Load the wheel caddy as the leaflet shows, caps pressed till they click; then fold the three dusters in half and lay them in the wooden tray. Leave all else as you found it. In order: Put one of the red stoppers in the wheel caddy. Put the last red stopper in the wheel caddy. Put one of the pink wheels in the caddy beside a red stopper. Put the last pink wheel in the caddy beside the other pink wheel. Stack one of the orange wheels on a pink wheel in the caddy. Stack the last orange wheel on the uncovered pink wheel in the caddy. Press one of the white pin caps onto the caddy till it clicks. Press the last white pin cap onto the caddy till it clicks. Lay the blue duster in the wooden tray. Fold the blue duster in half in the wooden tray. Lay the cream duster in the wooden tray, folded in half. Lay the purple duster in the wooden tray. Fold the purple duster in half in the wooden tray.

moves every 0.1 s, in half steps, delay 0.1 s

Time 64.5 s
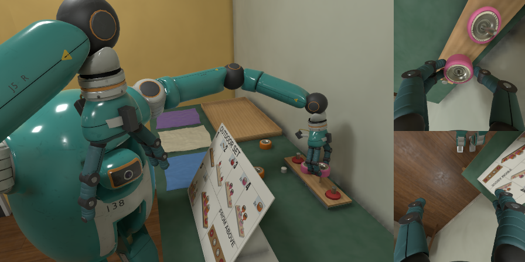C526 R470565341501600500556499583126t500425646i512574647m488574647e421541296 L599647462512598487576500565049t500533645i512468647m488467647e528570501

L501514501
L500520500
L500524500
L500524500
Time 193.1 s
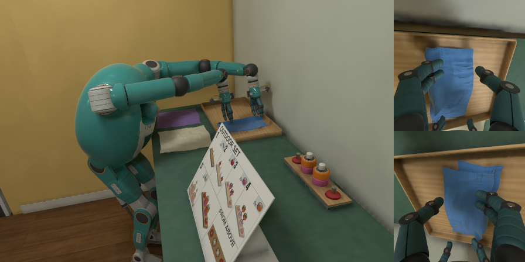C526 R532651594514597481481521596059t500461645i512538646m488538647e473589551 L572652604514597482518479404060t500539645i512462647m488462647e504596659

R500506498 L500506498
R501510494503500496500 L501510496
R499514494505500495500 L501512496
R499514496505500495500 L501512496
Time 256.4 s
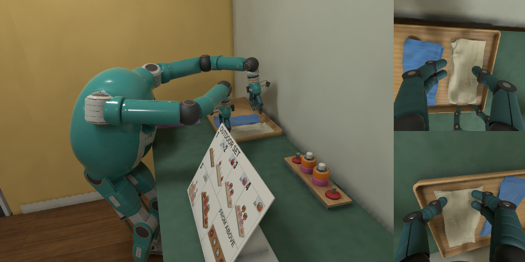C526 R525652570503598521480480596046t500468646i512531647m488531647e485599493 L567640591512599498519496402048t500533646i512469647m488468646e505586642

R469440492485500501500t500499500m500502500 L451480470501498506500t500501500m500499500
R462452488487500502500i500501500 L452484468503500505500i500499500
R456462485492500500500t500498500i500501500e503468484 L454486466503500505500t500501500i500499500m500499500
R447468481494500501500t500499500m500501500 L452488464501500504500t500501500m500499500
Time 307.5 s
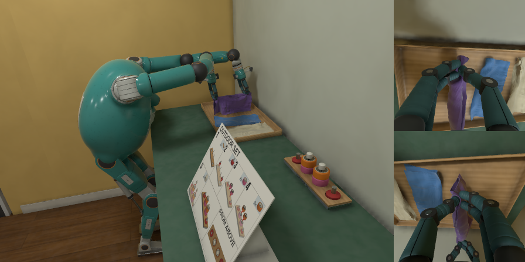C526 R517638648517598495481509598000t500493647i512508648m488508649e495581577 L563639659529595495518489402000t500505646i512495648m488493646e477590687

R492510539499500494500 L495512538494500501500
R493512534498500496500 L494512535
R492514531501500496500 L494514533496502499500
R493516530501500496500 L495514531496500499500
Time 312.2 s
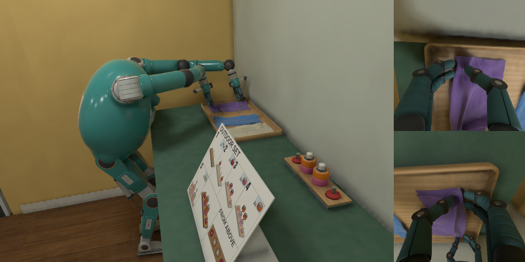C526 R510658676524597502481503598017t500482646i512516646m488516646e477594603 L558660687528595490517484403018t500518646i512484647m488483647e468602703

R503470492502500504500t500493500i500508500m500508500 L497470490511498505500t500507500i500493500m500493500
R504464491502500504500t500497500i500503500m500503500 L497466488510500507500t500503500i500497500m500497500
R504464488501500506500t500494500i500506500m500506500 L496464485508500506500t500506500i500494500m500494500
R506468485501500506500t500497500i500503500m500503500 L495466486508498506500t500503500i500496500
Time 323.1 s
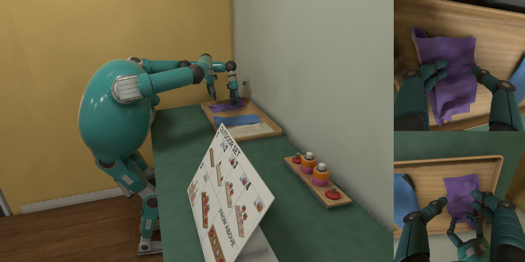C526 R514641663514599508480495598045t500468646i512530647m488530647e491586585 L549662674509598481519480404045t500531646i512469647m488469647e471602699

R507520497499500504500t500504499 L501482498503500500500m500499500
R508526496499498504500t500504500i500497500m500497500 L504476498507500497500m500501499
R508528496499498504500t500503499 L511474498515500496500t500496499i500503500m500505499
R510528497499500504500t500506499i500496499m500496499 L519478501522498496500t500496500
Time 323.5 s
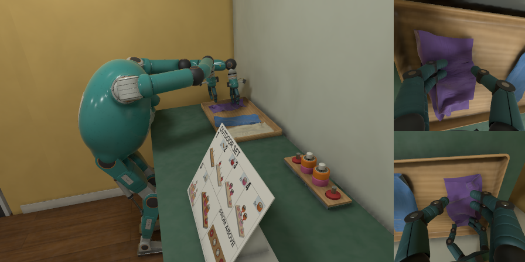C526 R516645663512599508480495598039t500471645i512528647m488528647e491588586 L549659674509598483519482404045t500531646i512470647m488468647e471600699

R508526499t500501500i500499500m500499500 L526486502524498498500i500502500m500502500
R507528497500500503500t500504499i500497499m500497499 L530492502524498498500t500494499i500504499m500505499
R507526497498500503500t500501501i500498501m500498501 L526498502522500496500t500499500i500501500m500501500
R507520497498500503500t500502500i500499500m500499500 L519504501518500496500t500496499i500503499m500504499
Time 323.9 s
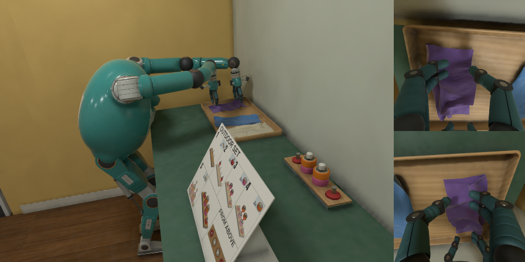C526 R518652662509599507480495598032t500475645i512525646m488525646e490592586 L555655675512599502520500402035t500525645i512473646m488473646e475596691

R503514500t500505499i500496499m500496499 L512506501512498497500t500499500i500502500m500503500
R501510498t500501500i500499500m500499500 L509504501507498497500t500498500i500501500m500502500
Rt500504499i500497499m500497499 L504504501504500498500t500495499i500504500m500504500
R500502500t500498501i500500501m500499501 Lt500500501i500500501m500500501
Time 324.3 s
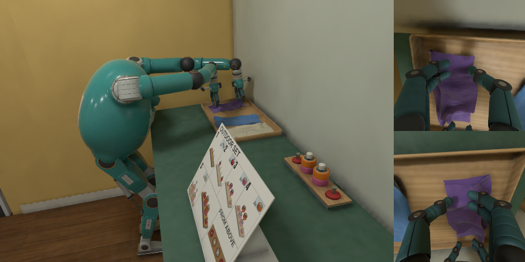C526 R518655662508600506480495598027t500479645i512523646m488523646e490594587 L557656675514599510521507402031t500523645i512475646m488475646e477595686

Rt500502500i500498500m500498500 Lt500496499i500503499m500504499
Rt500498501i500500501m500500501 L500500500t500503501i500500501m500501500
Li500501500m500501500
R500502500 L501502498
R500506500 L500506500
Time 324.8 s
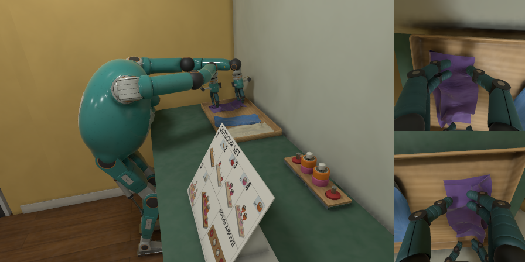C526 R518655662508599506480495598026t500478645i512522647m488522647e490594587 L557656675514598511520508402028t500523645i512477647m488478646e477595686

R499512502 L502512501
R499514502e499500502 L500516503
R499514502 L502516501
R500514500 L502516501
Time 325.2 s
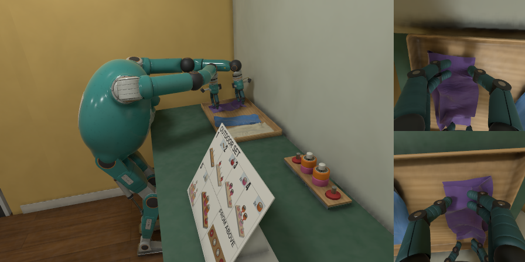C526 R518657662508600506480495598027t500477646i512522647m488522647e489594588 L557659675514598510520508402030t500524646i512477646m488477647e477596685

R498516499 L500516500
R500516500 L500518500
R500512500 L500516500
R500512500 L500512500
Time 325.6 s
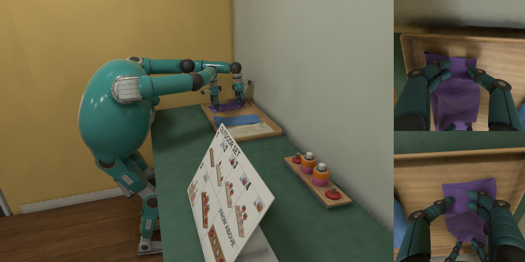C526 R518660662508599506480495598027t500477646i512522647m488522647e489596588 L558661676514598510520507402030t500524646i512477646m488477647e477598685

R500508500 L500508500
R500506500 L500506500
Rt500499500 L500506500
hold
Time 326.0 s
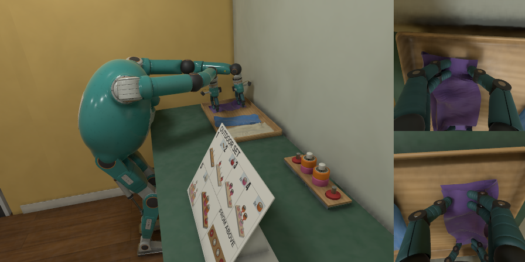C526 R518661662508599506480495598027t500478645i512522647m488522647e489597588 L558663676514598510520507402030t500524645i512477646m488477647e477599684

hold
L500504500
R500502500t500503501i500495500m500495500 Lt500496500i500504500m500504500
Rt500504501 Li500505500m500505500
Rt500504500i500494500m500495500 Lt500495500
Rt500506500i500494500m500494500 Lt500495500i500505500m500506500
Rt500506500i500494500m500495500 Lt500495500i500505500
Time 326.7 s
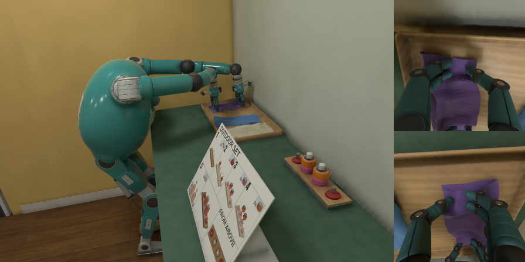C526 R518661662508599506480496598022t500479646i512519647m488518647e489597588 L558663675514598510520507402025t500522645i512480646m488479647e477599684

Rt500506500i500494500m500494500 Lt500495500m500506500
Rt500506500i500494500m500494500 Lt500495500i500505500m500506500
Rt500506500i500494500m500494500 Lt500495500i500505500m500502499
Rt500506500i500494500m500494500 Lt500495500i500505500
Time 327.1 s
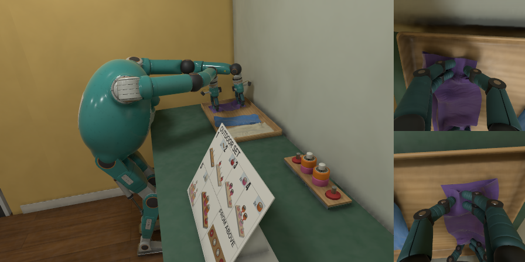C526 R518661662508599506480496598010t500485646i512512647m488512647e489597588 L557663676514598511520508402015t500515646i512486646m488482647e477599684

Rt500507499i500494499m500494499 Lt500495500i500505500
Rt500507499i500494499m500494499 Lt500495500i500505500m500501500
Rt500507499i500494499m500494499 Lt500494500i500505500m500501500
Rt500506499i500494500m500495500 Lt500494500i500505500m500501500
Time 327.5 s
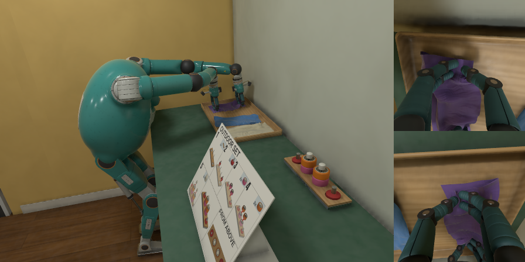C526 R518661662508599506480496598000t500491646i512506647m488505646e489597588 L558663675514598511520508402008t500511646i512491647m488481647e477599684

Rt500503499i500499500m500499500 Lt500494500i500505500
Rt500508497i500495498m500495498 Lt500498499i500506500m500501500
Rt500512494i500492496m500492496 Lt500496499i500503499
Rt500515493i500490495m500490495 Lt500492496i500506497m500505499
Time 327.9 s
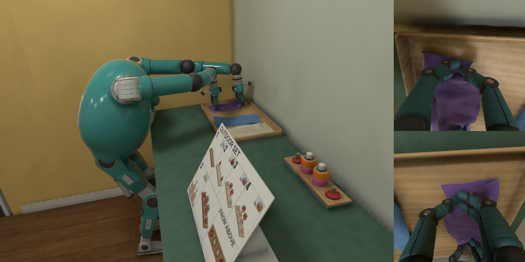C526 R518661662508599506480495598000t500491647i512504647m488505647e489597588 L558663675514598510520507402003t500507647i512494648m488481647e477599684

Rm500490496 Lt500488495i500509496m500508498
Lt500486493i500510495m500509497
Lt500490495
L500502500i500508496m500505498
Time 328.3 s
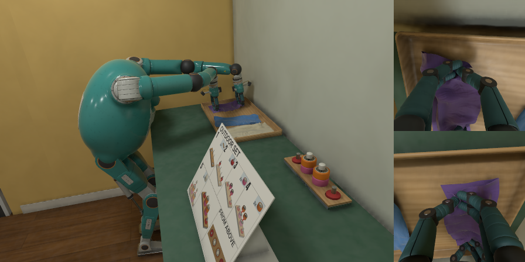C526 R518661662508599506480495598000t500492646i512504647m488504647e489597588 L558664676514598511520508402000t500500644i512497646m488487645e477599684

hold
hold
R499500502 L502498501m500502500
R499496502 L502494501
R496490502 L502488501
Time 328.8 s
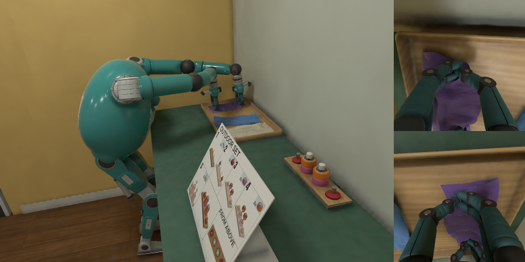C526 R518661662508599506480495598000t500492646i512503647m488504647e489597588 L558664676514598511520508402000t500499643i512498646m488490644e477599684

R496484502 L502482501
R495482504 L502482501
R495482504 L502484501498500499500
R494484505 L502484504498500496500
